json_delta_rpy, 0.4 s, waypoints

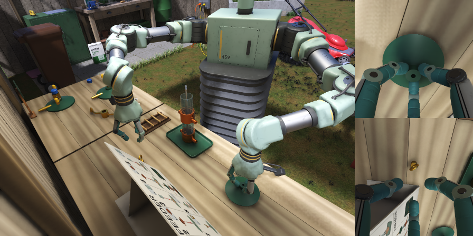R 596 -223 160, 0 0 -100, -70 71 0, 40, tips 0 -28 146, 24 14 147, -24 14 147. L 551 176 40, 0 0 -100, 84 54 0, 19, tips 0 16 146, 16 -9 146, -16 -9 146. Base. Camera 1000 211 663, -68 -41 -61, -47 88 -7

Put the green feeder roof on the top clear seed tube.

{"right": {"position": {"x": 0.0, "y": 0.1, "z": 0.1}, "thumb": {"thumb_x": 0.0, "thumb_y": -0.5, "thumb_z": 0.0}, "index": {"index_x": 0.3, "index_y": 0.3, "index_z": 0.1}, "middle": {"middle_x": -0.3, "middle_y": 0.2, "middle_z": 0.1}}, "left": {"position": {"x": -0.5, "y": -1.8, "z": 28.0}, "rotation": {"roll": -0.4, "pitch": -0.2, "yaw": 0.7}, "grip": 0.02, "thumb": {"thumb_x": 0.0, "thumb_y": -10.8, "thumb_z": -4.1}, "index": {"index_x": -14.3, "index_y": 7.8, "index_z": -7.2}, "middle": {"middle_x": 13.2, "middle_y": 7.0, "middle_z": -6.1}}, "base": {"forward": -0.1, "left": -0.1, "turn_left": 0.0}}
